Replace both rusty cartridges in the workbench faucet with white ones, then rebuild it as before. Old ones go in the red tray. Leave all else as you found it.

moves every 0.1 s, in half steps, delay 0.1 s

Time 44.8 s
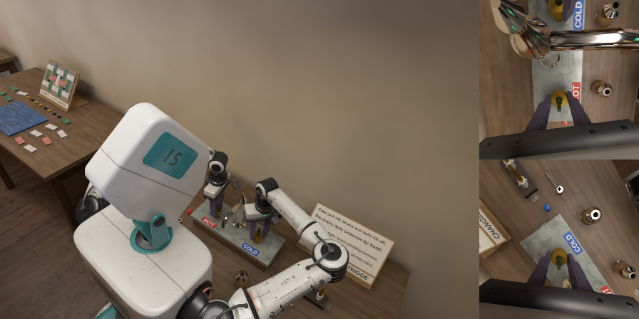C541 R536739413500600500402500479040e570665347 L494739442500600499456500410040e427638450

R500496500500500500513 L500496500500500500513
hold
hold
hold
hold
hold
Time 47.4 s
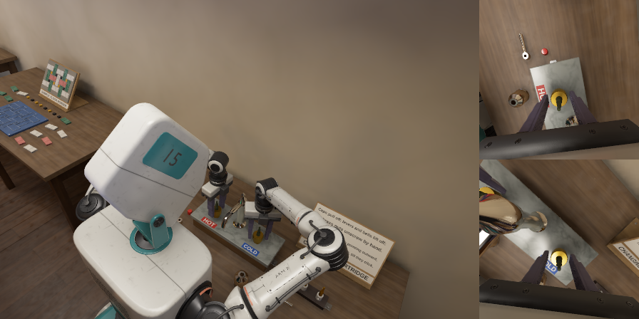C541 R536739413500600500599500488053e565652347 L494739442500600500570500571053e423658460

R497500500500608500500 L500500500500608500500
R500500500500608500500 L500500500500608500500e500512503
R500500500500608500500 L501500501500608500500
R501500499500610500500e484474504 L500500500500608500500e500508503
R500500500500610500500 L500500500500608500500
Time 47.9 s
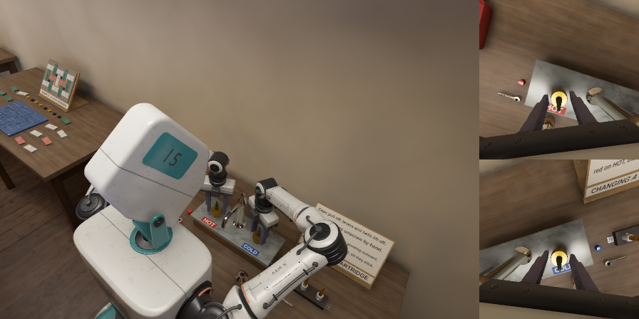C541 R536739413500600500540500408053e563647348 L494739442500600500597500475053e422662461

R499500501500608500500 L500500500500608500500
R500500500500608500500 L500502500500608500500e501510501
R500498500500608500500 L501500499500610500500
R499498499500600500500 L500498500500602500500
R500500500500562500500 L500500500500562500500
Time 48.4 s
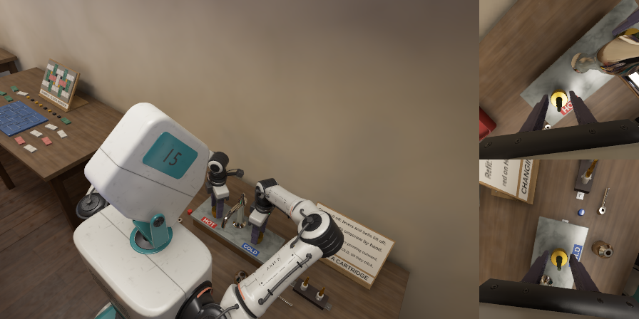C541 R536739413500600500450500414053e558640349 L494740442500600500538500407053e422665462

R500500500500522500500 L500500500499520499500
hold
R500500500500498500460 L500500500500500500460
R500500500500498500460 L500500500500500500460
R500500500499500501460 L500500500500500500460
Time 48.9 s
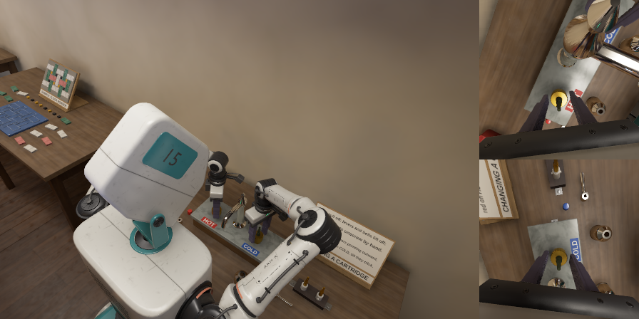C541 R536739413500600500421500439053e556638349 L494739442500600500500500400053e422666462

hold
R500500500500500500460 L500500500500500500460
R500500500500500500490
R500500500500492500490 L500500500500492500500e501494499
R500500500500454500490 L500500500500454500500e503488497
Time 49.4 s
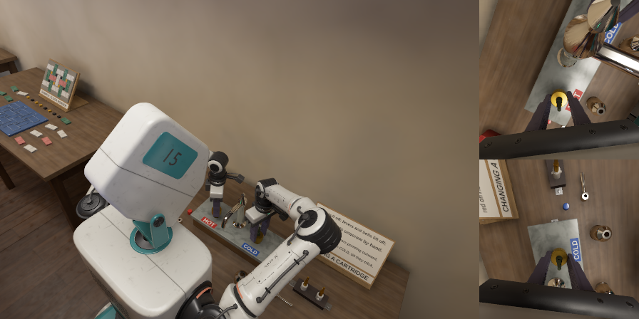C541 R536739413499600500421500439040e556638349 L494739442500600500500500400040e422666462

R500500500500412500500 L500500500500412500500
R500500500500394500500 L500498500500394500500
R500498500500392500500e516520496 L500498500500392500500e501486496
R500498500500392500500 L500498500500392500500
R500498500500392500500 L501498499500392500500e504486496
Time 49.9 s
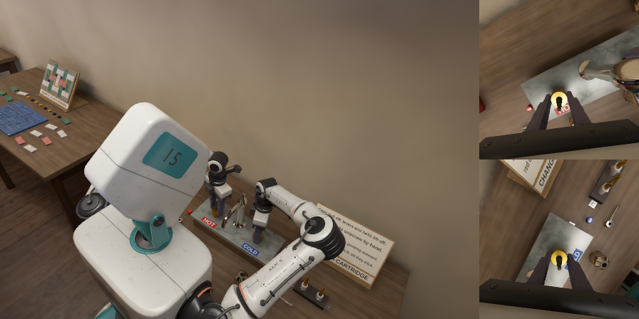C541 R536739413500600500485500401040e560643348 L494739442500600500569500428040e422663462

R500498500500392500500 L501496499500390500500
R500496500500390500500 L501496499500390500500e501484496
R501496501500390500500 L501496499500392500500
R501496501500392500500 L501496499500392500500e506484494
R501496501500392500500 L501496499500392500500
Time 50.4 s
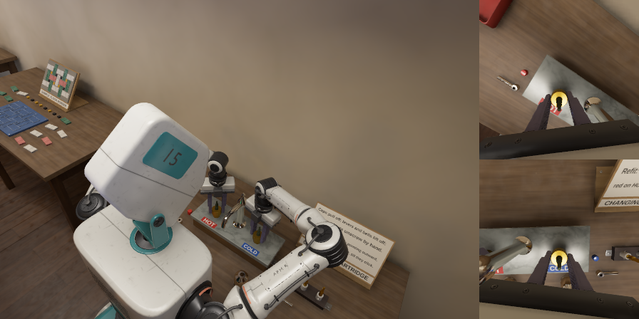C541 R536739413500600500571500430040e564650348 L494739442500600500599500513040e422660461

R500496503500392500500e507514499 L501496499500392500500e503484494
R500496503500392500500 L501496499500390500500
R499496501500392500500 L501496499500390500500e504482493
R499496501501390501500 L501496499500392500500
R499496501501390501500e506512497 L501496499500392500500e504480493
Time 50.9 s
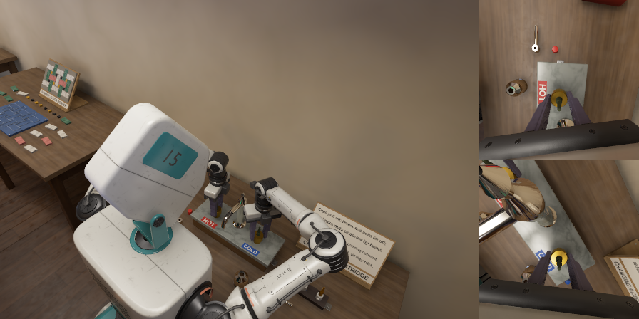C541 R536739413501600500594500535040e567655347 L494739442500600500529500596040e423656459

R499496501500392500500 L503496500500390500500
R499496501500392500500 L503496500500390500500e503480492
R499496501500390500500 L503496500500392500500
R499496501499390501500 L503496500501392499500e504478490
R499496501499392501500 L503496500501390499500
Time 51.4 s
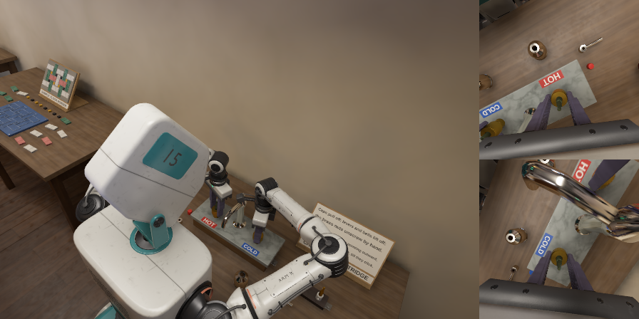C541 R536739413501600500516500599040e569659347 L494739442499600500432500574040e424651458

R499496501500392500500e503508500 L501496501500392500500e503476489
R497496500500392500500 L501496501500392500500
R497496500500390500500 L501496501501390499500
R497496500500390500500 L501496501501390499500e507474484
R499496499500392500500 L501496501500392500500
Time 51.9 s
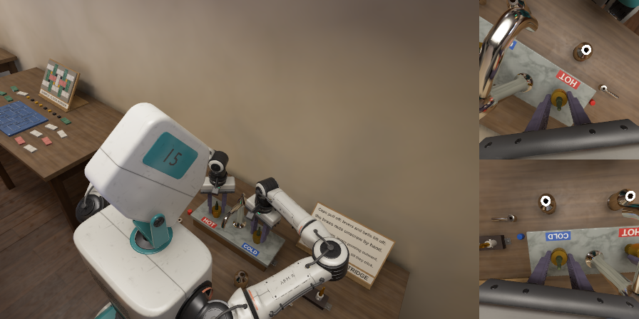C541 R536739413500600501423500564040e570663346 L494739442500600499402500479040e425645455

R499496499500392500500e501504501 L500496500500392500500e509470480
R499496499500398500500 L500496500501398501500
R500496500500436500500 L500496500501438501500
L500496500500480500500
L500496500500496500500
